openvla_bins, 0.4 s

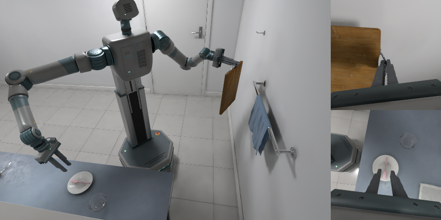R -560 321 1084, 40 75 53, -17 63 -75, 30. L 472 -309 1278, 69 43 -58, 9 -85 -52, 7. Camera 1070, -6 -77 -63

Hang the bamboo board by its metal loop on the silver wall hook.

128 128 128 128 128 128 60 161 66 165 126 101 106 0
